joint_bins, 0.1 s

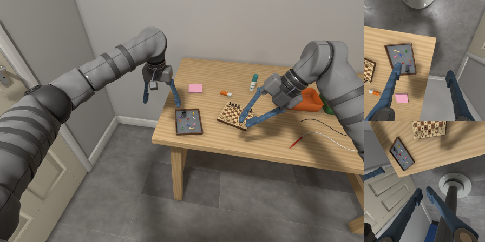R joints 59 28 -41 91 -141 125 16, 562 -95 197, -5 49 -87, -17 -86 -47, 11. L joints 74 30 -65 72 110 -119 78, 661 224 139, 8 -1 -100, -1 100 -1, 124. Camera 99 17 629, 68 15 -71, 21 -98 0

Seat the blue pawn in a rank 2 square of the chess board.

123 126 135 128 127 129 168 22 127 124 129 124 123 132 125 255
